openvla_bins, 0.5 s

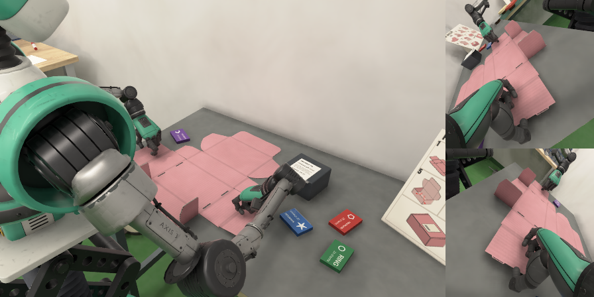R 80 207 972, 3 84 54, -72 -35 60, 31, tips 16 14 108, 16 78 107, 6 43 74, -10 40 66, -21 39 60. L -281 14 1258, -2 82 57, -73 -41 55, 32, tips 17 -14 108, 16 -79 108, 6 -44 74, -10 -40 66, -22 -39 59. Base. Camera 1510, 0 -83 -56

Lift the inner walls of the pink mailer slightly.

120 109 125 90 150 95 44 128 129 127 128 128 128 128 128 128 128 128 128 128 128 128 136 118 111 166 105 162 46 127 127 127 128 128 128 128 128 128 128 128 128 128 128 128 128 128 128
